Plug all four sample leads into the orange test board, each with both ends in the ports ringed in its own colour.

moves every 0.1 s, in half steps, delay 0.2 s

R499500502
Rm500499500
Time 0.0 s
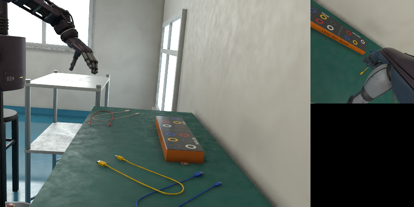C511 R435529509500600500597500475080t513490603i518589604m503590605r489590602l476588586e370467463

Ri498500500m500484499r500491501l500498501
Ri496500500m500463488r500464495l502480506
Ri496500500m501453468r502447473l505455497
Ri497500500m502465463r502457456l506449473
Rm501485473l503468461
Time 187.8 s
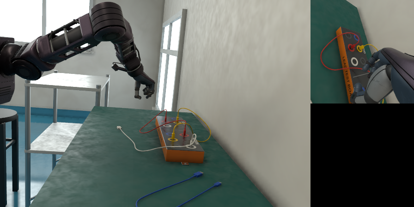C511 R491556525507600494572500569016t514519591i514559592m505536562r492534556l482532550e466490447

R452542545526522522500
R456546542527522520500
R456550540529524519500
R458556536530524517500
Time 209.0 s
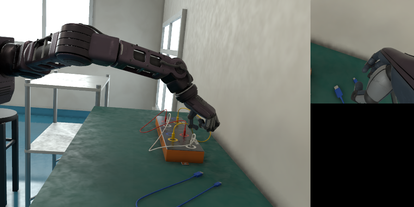C511 R540562444506598520595500470012t514522590i514557591m506537563r492534555l482533550e452506418

R516548461519534488500
R515552463517534487500
R513558469515534486500
R511564474515536486500
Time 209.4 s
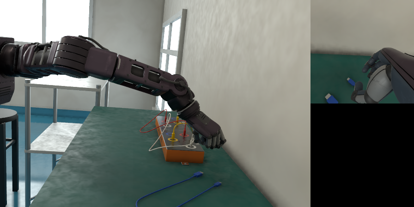C511 R544570435518593531585500448012t514522590i514557591m506537563r492534555l482533550e452514416

R509566480513530488500
R508568488507518492500
R508554496503508497500
R504528501
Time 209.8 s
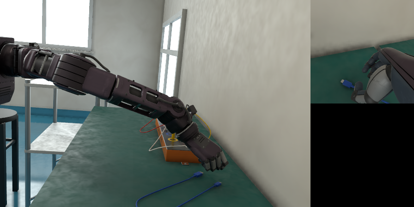C511 R548583430533588534572500430012t514522590i514557591m506537563r492534555l482533550e453524415

R499506502
hold
hold
R508510513
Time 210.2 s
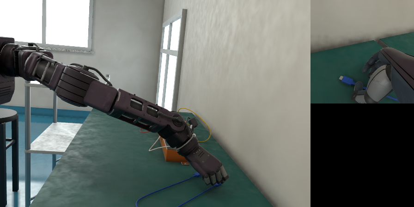C511 R549590429536587535569500428012t514522590i514557591m506537563r492534555l482533550e454530417

R515520522499498497500
R518526526
R513524522500498500500
R510518514500498500500
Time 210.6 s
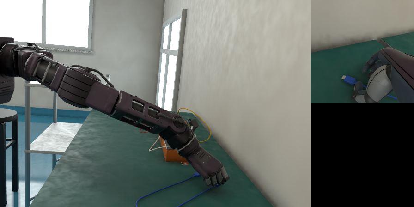C511 R551592431536587535569500428012t514522590i514557591m506537563r492534555l482533550e455532419

R505512510
R501508504
R499504504
hold
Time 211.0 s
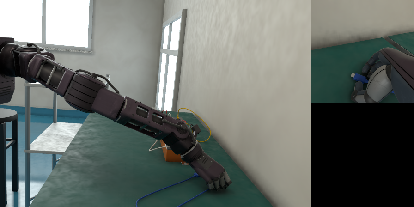C511 R553597434536586535571500429012t514522590i514557591m506537563r492534555l482533550e458535422

hold
R497500501
hold
hold
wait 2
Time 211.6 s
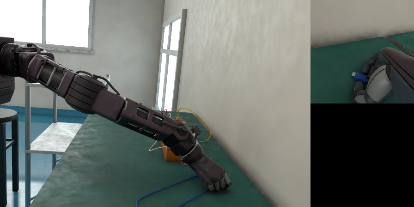C511 R553597434536586535571499429012t515522590i514557591m506537563r492534555l482533550e458535423

R497502503
R497504503
R497498501
hold
Rt499499501
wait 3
R499500504
Rt500505500i501495500
hold
Ri500495500
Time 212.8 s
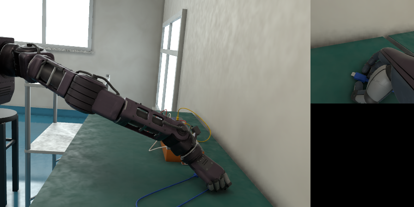C511 R553597434536586535570500429012t514522591i514557591m506537563r492534555l482533550e458535423

Ri500495500
R497500501i501495500
Rt500502500i501495500
Rt500503498i501496498m500500499
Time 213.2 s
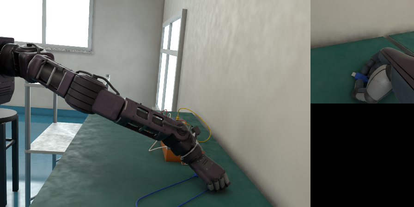C511 R553597434536586535571500429005t515526591i515551592m506537563r492534555l482533550e458536423

Rt501514491i503486490m500500497r500500498l500500498
Rt503523484i505479482
Rt502519489i504483487m500500497r500500497l501500498
Rt501515492i503486491m500500497l501501498
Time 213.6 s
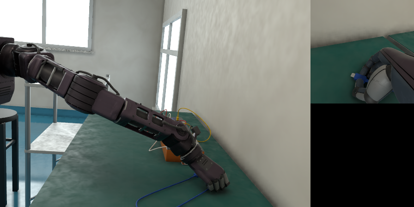C511 R553597434536586535570500429003t515527590i516548591m506537562r492534555l482533550e458536422

Rt500512494i502489493r500500498
Rm500500497r500500498l500500498
Rr500500498l500500498
Rt501514493i500486491m500500498r500500498
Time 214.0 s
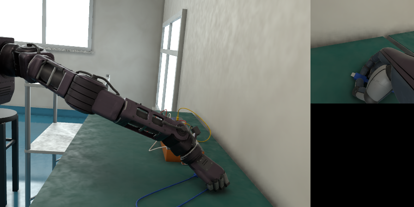C511 R553597434536586535570500429002t516528590i516548592m506537558r492534552l483534547e458536422

Rm500500498r500500498l500500498
R493486502
R485462499t503517491i503483489m500500498r500501498l500501498
R471434498497500503500
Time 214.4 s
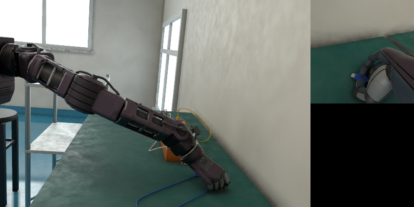C511 R553597434536586535571500429002t514528590i516548592m506537555r492534549l482534544e458535422

R451414500490500511500t503514493i503485491m500501498
R439410504481500519500t503517490i504483488r499501499
R435418509474500525500t503520488i504481486
R440430515472500530500t504523485i505479483
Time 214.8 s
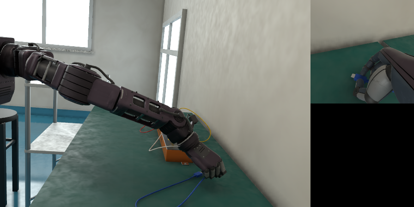C511 R547584433532590531570500429003t515527591i516548592m506538553r492535548l482535543e453522416

R443440518470500532500t504525482i506477480r500501500
R448448520470496532500t504527480i506476478
R452454521470488530500t505528478i507475476
R456460523471482528500t504528478
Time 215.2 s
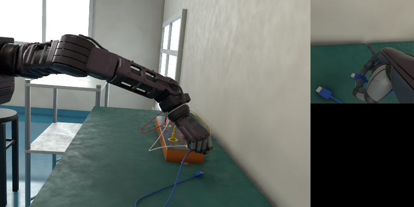C511 R536572434517597515570499429003t515527591i515548592m506538552r491536547l482535543e452510416

R458464523472478524500e504442529
R461466526472476524500t503526480i506475478r500500499e504436536
R463470527473474522500t503523484i506478482r500501499l500501499e504434542
R467474528472474520500t502519488i504482486m500500499r500501498e504442542
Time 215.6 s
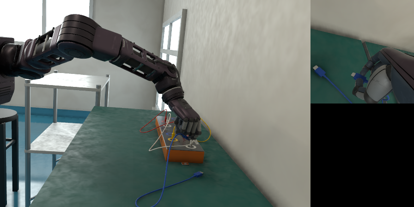C511 R527564437498600496577499437002t516528591i515548592m506538552r492536547l482535543e453499421

R467476528472474518500t501514492i503486490e502450541
R468478531471472515500e503450546
R470480532472472513500m500500501r500500501e502456543
R471482534473470511500e502466537
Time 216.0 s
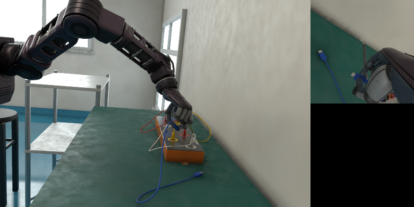C511 R519558442486595473589500454003t516528591i515548592m506538551r492537546l482536542e453484431

R471482534473470511500e502472535
R473484535471468509500e500464547
R475486536472468507500e500464549
R476488538473468505500
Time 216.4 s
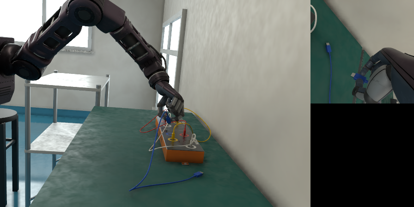C511 R514555447486588455596500471003t516527591i516547592m506538552r492537547l482536542e453479437

R476490538473468503500
R478492537474466501500
R478492537474466501500
R480494539477466500500e502484537
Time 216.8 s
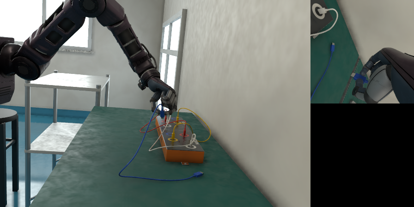C511 R510552454496577436600500493003t516527591i516547592m506538552r492537547l482536542e453473445

R481496540477466498500e501480551
R483496543478464496500e500484547
R485498543479462495500e505492534
R487500542481462493500
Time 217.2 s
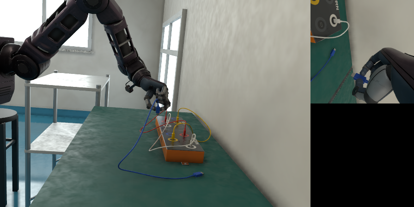C511 R507550461512565425599500516003t516527591i516547592m506538552r492537547l482536542e453469452

R490502541484462492500
R492504542487460493500
R493504544493458495500
R495504545496458499500
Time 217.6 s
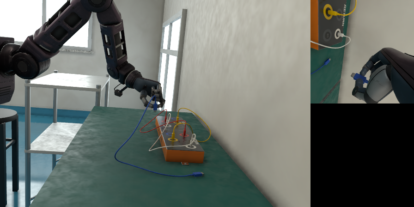C511 R505550470538553424590500544003t516527591i516547592m506538552r492537547l482536542e455469459

R498506546498458499500
R501508545500458500500
R505510544500458500500e507516475
R507512545500456500500
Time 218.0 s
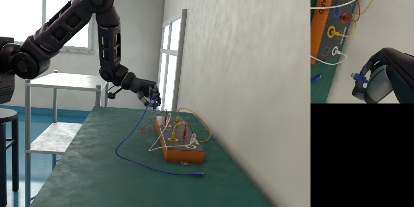C511 R505551479559550437573500568003t516527591i516547592m506538552r492537547l482536542e455470457

R511514546500456500500
R513516547500456500500
R517518547500458500500l500499501
R519522547502456501500t501516491i503485489
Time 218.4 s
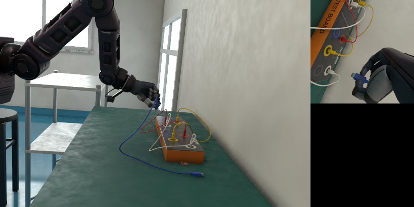C511 R507554488573550454553500585003t516527591i516547592m506538552r492537547l482536542e456472453

R524526547502456501500t501515492i503486490
R526530545500456500500t501516491i503485489
R530532547501458498500t502519489i504482487e527546489
R536540549500460500500t502522486i505480484
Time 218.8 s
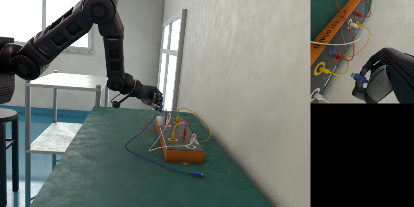C511 R513559499584550481522500597003t516527591i516547592m506538552r492537547l481535543e461480449

R541552551500462500500t502524484i505478481
R539560546500472500500t503526481i506477479
R530562534t504528479i507475476
R516546521
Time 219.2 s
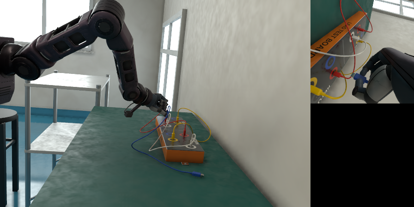C511 R520568509586550503496500600003t516527591i515547592m506538552r492537547l481535543e468492448

R505524510t503527480i506476477
Rt502523484i505478482m500500499r500500499l500501499
Rt501520487i504480486m500500498r499500498
Rt501516491i503484490m500500499
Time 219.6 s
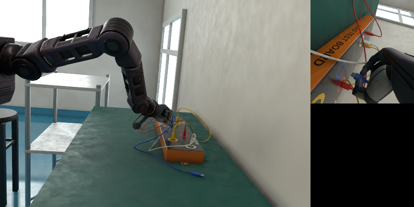C511 R524576513586550506493500600003t516528591i515548592m506538552r492537547l481535543e471498451

Rr499500500
Rm500500501r500500501l501500501
R497500501500498500500
R498506499504498501500
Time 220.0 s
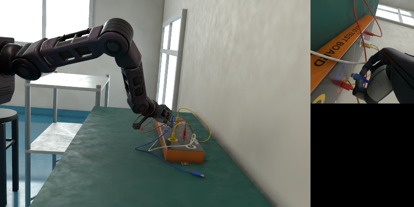C511 R524576512586550506493500600003t515527591i516547593m506538551r491537546l481536542e471498451

R498514499506498502500
R499518497508496503500
R496516499506496502500
R496512499
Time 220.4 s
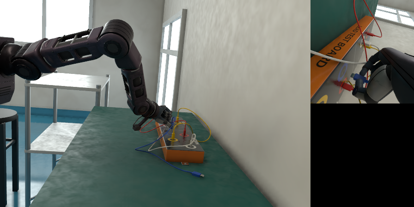C511 R524577512586551508492498600003t515527591i516547593m506538552r491537547l482536542e471500450

R497508501
R497508501
R497508501
R497508501
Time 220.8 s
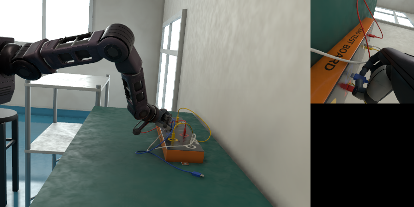C511 R524580512585551511490495599003t515527591i516547593m506538552r491537547l482536542e472503450

R499506502
Rt501518490i503483489m500500501l500499500
R498504499500500500500t502521488i504480486
Rt503523485i505478483
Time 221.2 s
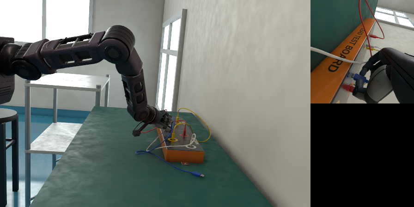C511 R524581512585551511490495599003t515527591i516547593m506538552r491537547l482536542e472503450

Rt504526482i506476479
Rt505528478i507474475
R500504500502500501500t505530476i507473473
R500506500
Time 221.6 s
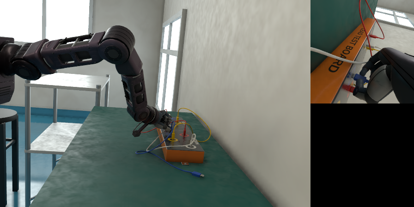C511 R523581512585551511490495599003t515528591i515548593m506538553r491537547l481535542e472503450

R498510499502500501500
R498512499502500501500t506528477
R500512500
hold
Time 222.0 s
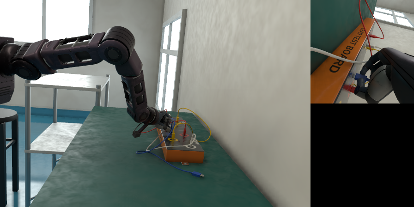C511 R523582512585551512490493599001t512531590i515551594m506538553r491537547l481535542e473504450

hold
hold
hold
hold
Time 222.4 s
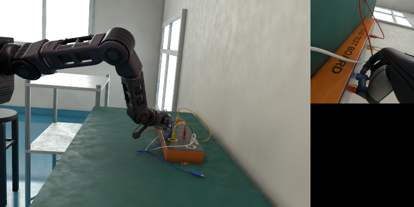C511 R523582512585551512490492599001t512532590i515551594m506538553r491537547l481535542e473505450

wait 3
R500508500
R500510500
R501514498
R499518497
hold
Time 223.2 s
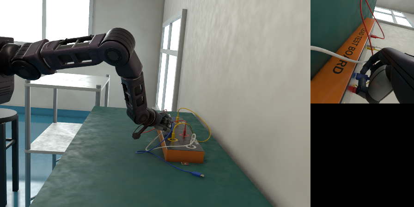C511 R523583512585551512490492599000t512532590i515551594m506538553r491537547l481535542e473505450

R501514498t508525480i508468472
hold
hold
hold
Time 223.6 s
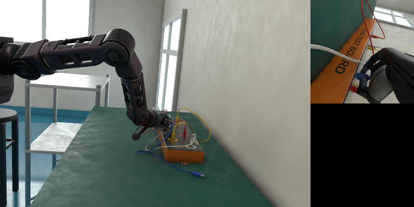C511 R523584511585550513490492599000t510533589i515553594m506538553r491537547l481535542e473506450

R501514498
R501516498
R501516498
R501514498
R501514498
hold
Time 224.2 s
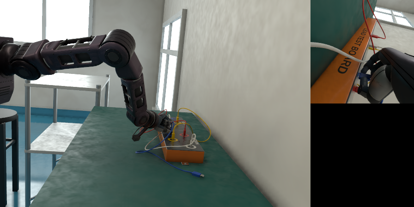C511 R524584511585551513490492599000t510534588i514554594m506538553r491537547l481535542e473506451

Rt509522482i509467471
hold
hold
R498506499t509519486i508469476m500499501r500499501l500500501
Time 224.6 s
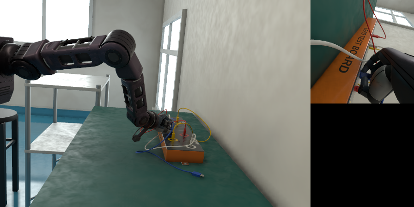C511 R524584511585550513490492599000t510535587i514554594m506538553r491537547l481535542e473506451

R498500499t507509495i505479487m500499504
Rt504495502i501495496m500500506r500497505l501499504
R498498499t504490503i500502498m500499507r500498507l501498506
R499484502494502498500t504490503i500503498m500499506
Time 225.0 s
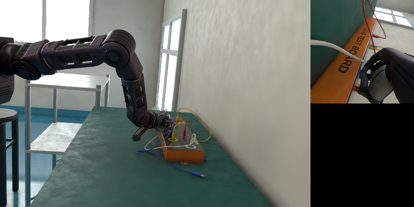C511 R524584511585551513490492599000t510534588i514553594m506537554r491536547l481535543e473506450

R502466505491502497500r500500504
R501458509491502497500t501497500i500501499l500500501
R499464510491502497500t500500499l500500501
R499478508i500499500
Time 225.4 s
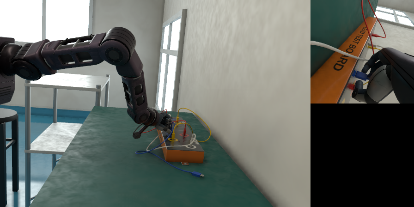C511 R524581511586551510491495599009t515524591i515555591m506536562r491534554l482533549e472503450

hold
R499498502
hold
hold
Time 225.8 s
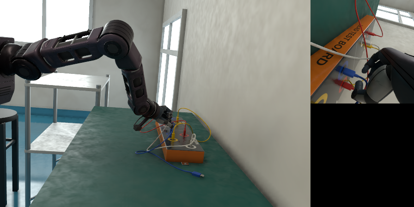C511 R525577512586550507492500600009t515524590i515554591m506536562r491534555l482533550e471500450

Rt499496500i499505500
hold
hold
Ri500501500
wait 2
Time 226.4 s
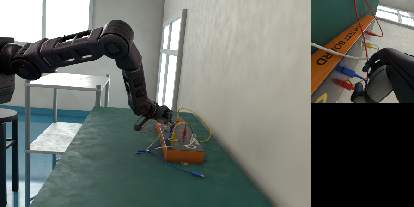C511 R525577512586550507492500600015t514520590i514559591m506536562r491534555l482533550e471500450

R483490500
R456474497
R427456495
R409442493
R413438493499500508500
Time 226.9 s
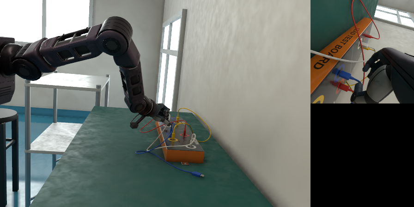C511 R520574512586550507492499600015t514520590i514559591m506536562r491534555l482533550e470497449

R432442495498500523500
R456452497496500535500
R475462499496500541500
R487470500498500542500
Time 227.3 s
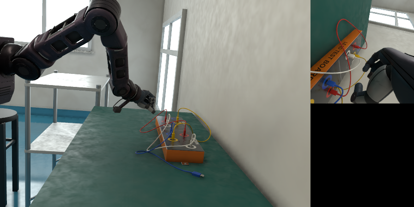C511 R503562510580560506492500600015t514520590i514559591m506536562r491534555l482533550e460481444

R496474501498500542500
R502476501497500539500
R504478501496500535500
R502482501497500527500
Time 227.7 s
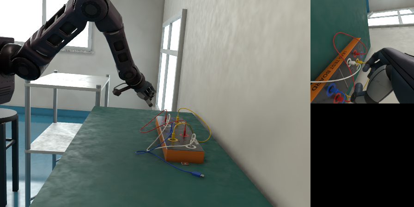C511 R502557510562578505492500600015t514520590i514559591m506536562r491534555l482533550e455476443

hold
hold
hold
hold
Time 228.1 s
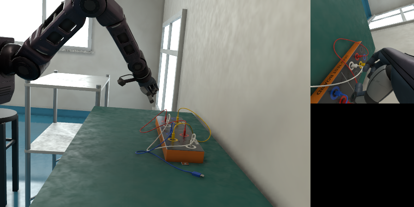C511 R502555510550587504492500600015t514520590i514559591m506536562r491534555l482533550e453473444

hold
hold
R499502502
hold
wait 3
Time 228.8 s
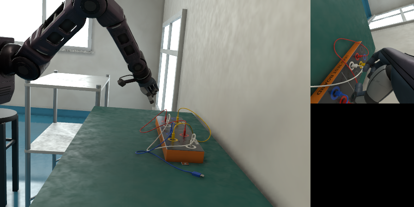C511 R502555510550587504492500600015t514520590i514559591m506536562r491534555l482533550e453473444

R497494501
R497482501e501488496
R497466501e501472496
R497450501e499458497
R497446501e498454499
R497448501e500454500
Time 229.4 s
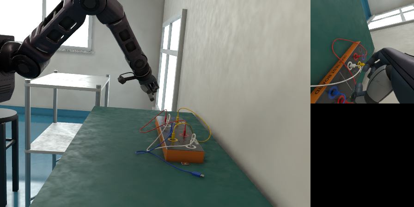C511 R502552510550587504492500600015t514520590i514559591m506536562r491534555l482533550e453471444

R499454502e503456499
R499456502e503458499
R499460502e504462499
R497474501e509472499
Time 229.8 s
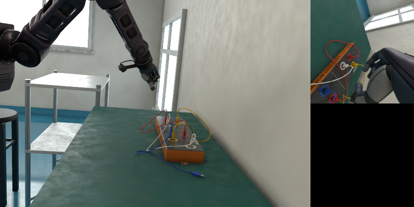C511 R502542510550587504492500600015t514520590i514559591m506536562r491534555l482533550e452461444

Re508488501
hold
hold
hold
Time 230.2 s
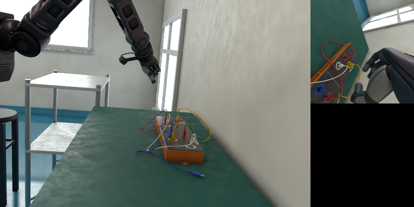C511 R502536510550586504492500600015t514520590i514559591m506536562r491534555l482533550e453455444

hold
B500499502
B501491511
B502479526
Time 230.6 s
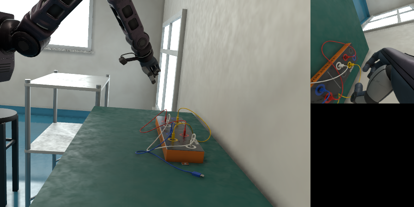C511 R502536510550587504492500600015t514520590i514559591m506536562r491534555l482533550e453455444

B504471536
B504472535
B502482522
hold
